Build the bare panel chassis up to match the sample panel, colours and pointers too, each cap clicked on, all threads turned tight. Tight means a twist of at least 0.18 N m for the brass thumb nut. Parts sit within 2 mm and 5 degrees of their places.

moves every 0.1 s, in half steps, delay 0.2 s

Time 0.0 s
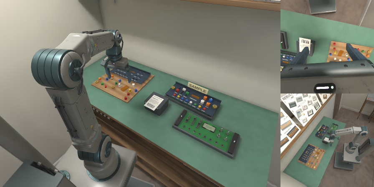C544 R463635421500600500406500534110e444558338

hold
R500494500
R500482500e500482500
R500464500e500464500
R500452500e500454500
R500446500e499456497
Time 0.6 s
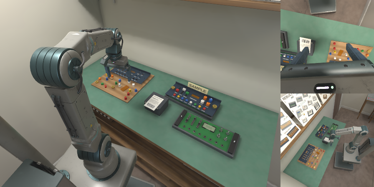C544 R463631421500600501406500534110e444554338

R500452500e499458497
R500458500e500458500
R500464500e502458501
R500472500e501458503
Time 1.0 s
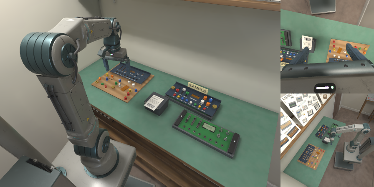C544 R463620421500600500406500534110e444545337

hold
hold
hold
hold
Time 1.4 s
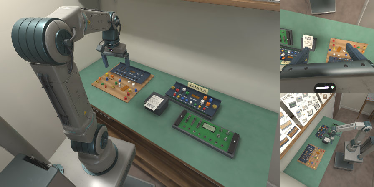C544 R463617421500600500406500534110e444539338

hold
B499500501
B491500506
B478500516
B464499527
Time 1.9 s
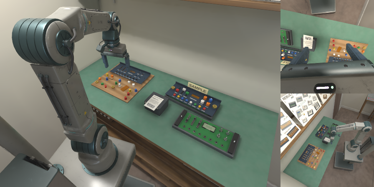C544 R462617421500600500406500534110e443540337

R496496494 B452498536
B443498541
B439498542
B439498543
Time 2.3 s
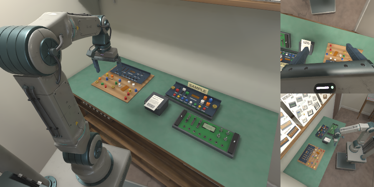C544 R448617408500600500404500526110e436540319

B443498541
B451498535
B462499527
B476499516
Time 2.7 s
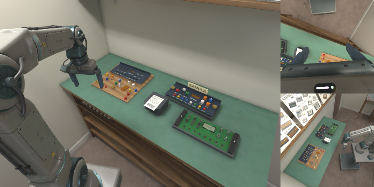C544 R430617384500600501401500514110e429540296

R503502504 B491500506
B502500507
B508500518
R499500502 B511500534
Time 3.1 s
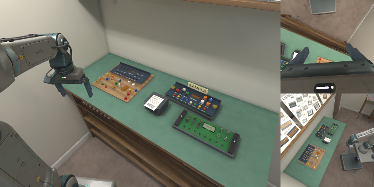C544 R425617375500600501400500510110e427540290

B514500547
R497500501 B517501558
B520501567
B522501573
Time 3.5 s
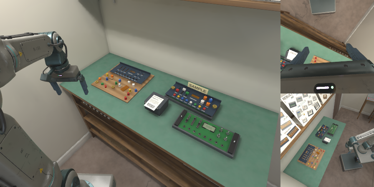C544 R415617380500600501400500500110e425540296

R498500499 B523501577
B524502580
B524502580
B524502577
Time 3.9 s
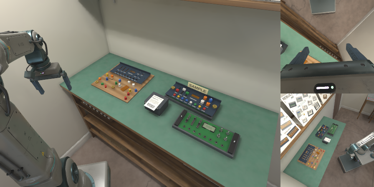C544 R392617384500600501402500479110e420540305

B522502571
B519501564
B516501553
B513501542
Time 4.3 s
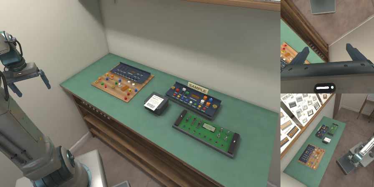C544 R368617384500600501409500458110e413540312

R502498501 B510501530
B506500516
R504500502 B502500503
B502500492
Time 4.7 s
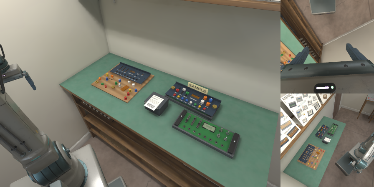C544 R355617382500600501415500448110e410540315

B505500483
B508500474
B511500465
B514500457
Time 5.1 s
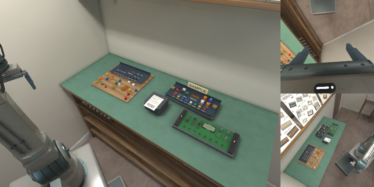C544 R357617385500600501413500450110e409540317

B516499450
R501500503 B519499443
B521499437
B523499431
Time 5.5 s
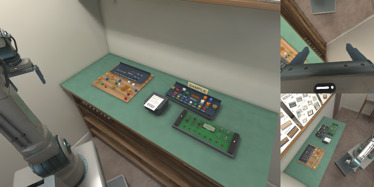C544 R366617397500600501408500462110e409540324

B524498425
B526498421
R502500501 B527498418
B527498417
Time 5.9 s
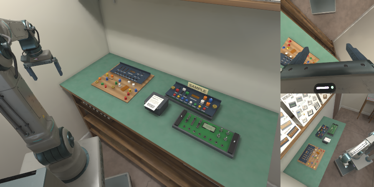C544 R383617415500600501402500481110e410540335

B528498414
B528498414
B528498414
B528498416
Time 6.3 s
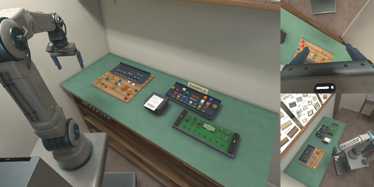C544 R407617431500600501400500505110e414540347

B527498419
B525498422
B524498426
B523498432
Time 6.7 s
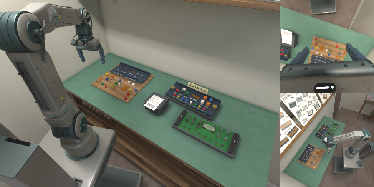C544 R435617441500600500404500529110e421540358

B521498439
B518498445
B516499453
B513499461
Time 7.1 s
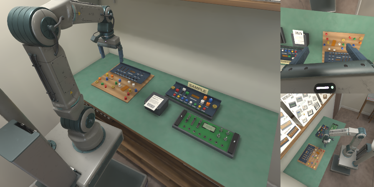C544 R458617444500600500412500548110e428540364

B511499469
R498500499 B508499477
B505499486
R497500501 B502499494
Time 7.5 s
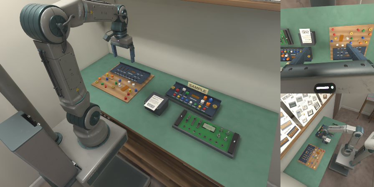C544 R472617443500600500418500557110e432540367

hold
hold
hold
R496516503500500500460 B500500500
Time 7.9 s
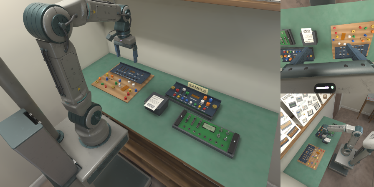C544 R473617443500600500419500558110e433540368

R491536505500500500460
R487562509500500500460
R483582512500500500460
R480600515500500500465
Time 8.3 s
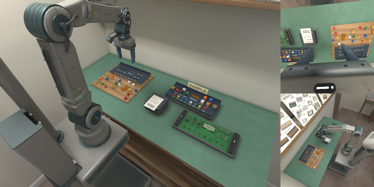C544 R472622444501600500419500558065e434540370

R478610514
R475614515
R475614515
R475614515
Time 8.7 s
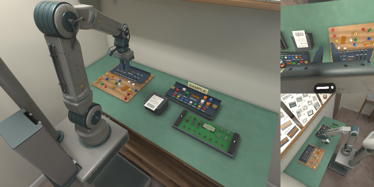C544 R468644447500600500419500558024e438541380

R477614516
R481614513
R485612508
R490602506
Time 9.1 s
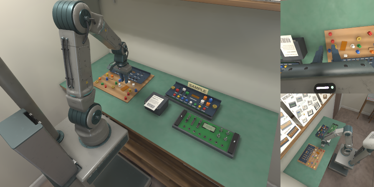C544 R463669451500600500419500558024e444546397

R494588504
R497564501
R498542499
R501520498
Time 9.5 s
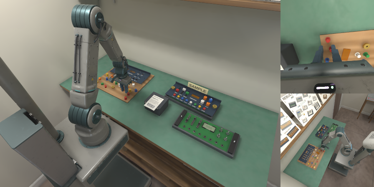C544 R461689452500600500419500558024e449555413

R501508498
hold
hold
hold
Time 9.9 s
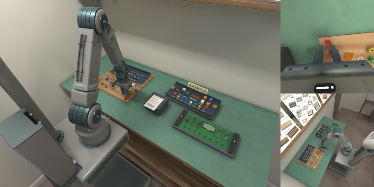C544 R461693452500600500419500558024e449556415

R500518500
R497536501
R497544501
R499538502
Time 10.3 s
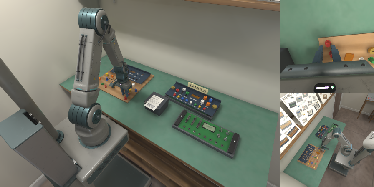C544 R461697452500600500419500558024e450558418

R500522500
hold
hold
R500500500499500502477
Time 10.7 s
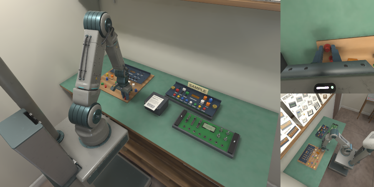C544 R461702452500600500419500558024e451562422

hold
R500500500
hold
hold
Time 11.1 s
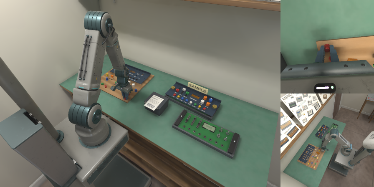C544 R461702452500600500419500558015e452562422

hold
R500480500
R503456499
R510426494
R523414484
R554432461
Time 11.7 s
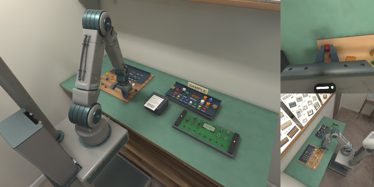C544 R461696452500600500419500558015e450556415

R584464438
R603488427500502500500
R606496424
R606500424
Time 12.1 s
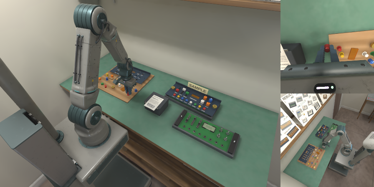C544 R474684443500600500419499558015e455550401

R606500424
R606500424
R606500426
R606502426
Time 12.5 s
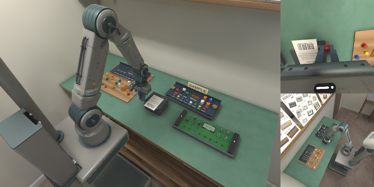C544 R497684426500600500419499559015e466551393

R606502424
R606500424
R606500424
R607500427
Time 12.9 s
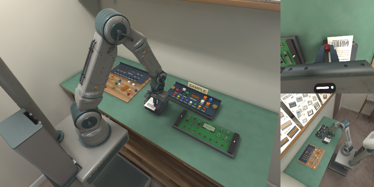C544 R519684410500600500419500559015e477554385

R606502426
R597506431500502500500
R584512440
R556520460
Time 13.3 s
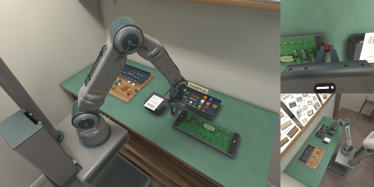C544 R541684394499600500419500559015e488560377

R530526479
R510520494
hold
R500500500
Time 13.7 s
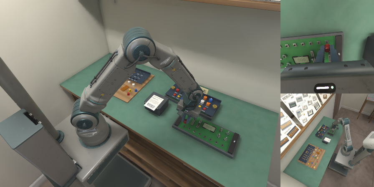C544 R552688386499600500420500559015e495565375

hold
hold
R496510500
R494520499
R494526499
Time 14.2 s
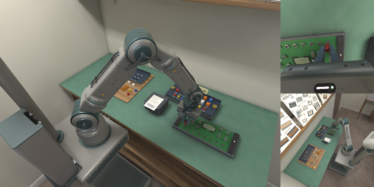C544 R552689386500600500420500559015e495565375

R498524499
R500518500
R500514500
R500510500501500498500
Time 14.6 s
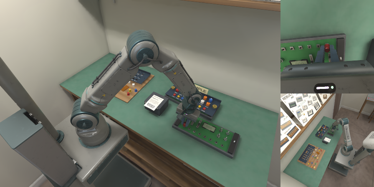C544 R551694386499600500420500559015e497568375

R500512500
R500512500
R500514500
hold
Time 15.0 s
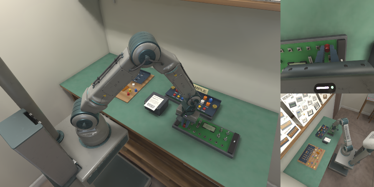C544 R551696386500600500420500559015e498569375

hold
R500504500
R500498500
R500496500
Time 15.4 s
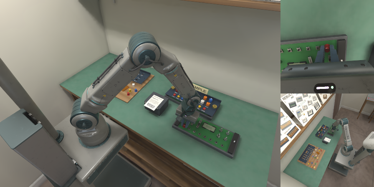C544 R551696386501600500420500559015e498568376

hold
hold
R500498500499500502510
R500500500499500502504
hold
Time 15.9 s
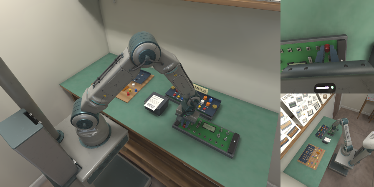C544 R551696386500600500420500560015e498568376

hold
hold
hold
hold
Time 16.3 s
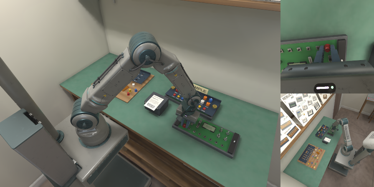C544 R551696386500600500420500560019e498569376

R500482500
R496462503
R483442518
R462440538500500500504
R440458562
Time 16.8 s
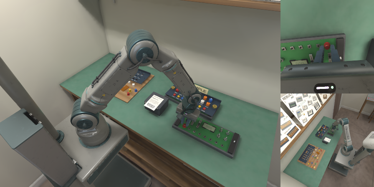C544 R550689388500600500420500560019e494564376

R421484580
R414498588
R413500587
R413500587
